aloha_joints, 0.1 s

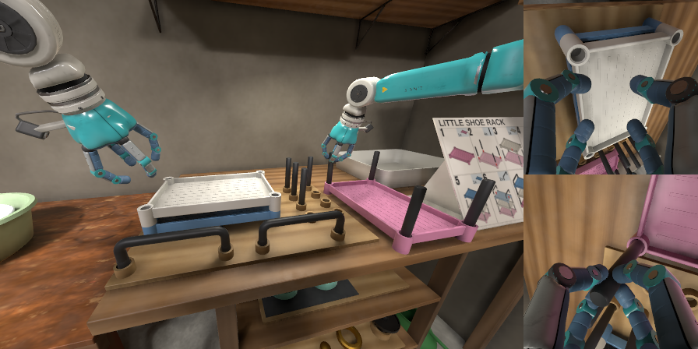R joints 64 67 -61 72 -101 63 65, 619 -467 133, 40 -2 -91, -63 72 -30, 13, tips 0 -13 122, 12 0 122, 0 13 122, -15 0 122. L joints 90 44 -82 98 -107 59 115, 553 72 180, 43 -26 -87, 76 62 18, 50, tips 0 32 123, 32 0 123, 0 -32 123, -32 0 123. Torso joints 407. Base. Head -21 20. Camera 164 -33 280, 88 -34 -34, -36 -93 0
[1.568, 0.774, -1.431, 1.706, -1.871, 1.025, 2.012, 0.40, 0.000, 0.032, 0.123, 0.032, 0.000, 0.123, 0.000, -0.032, 0.123, -0.032, 0.000, 0.123, 1.115, 1.176, -1.062, 1.250, -1.769, 1.104, 1.143, 0.10, 0.000, -0.013, 0.122, 0.012, 0.000, 0.122, 0.000, 0.013, 0.122, -0.015, 0.000, 0.122, 0.407, 0.000, 0.000, 0.000, -0.367, 0.343]

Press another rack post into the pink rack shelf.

[1.567, 0.774, -1.431, 1.706, -1.872, 1.025, 2.012, 0.40, 0.000, 0.032, 0.123, 0.032, 0.000, 0.122, 0.000, -0.032, 0.123, -0.032, 0.000, 0.123, 1.120, 1.181, -1.060, 1.254, -1.765, 1.111, 1.141, 0.00, 0.000, 0.004, 0.112, -0.014, 0.001, 0.104, -0.001, -0.012, 0.104, 0.011, 0.001, 0.106, 0.407, 0.000, 0.000, 0.000, -0.365, 0.343]
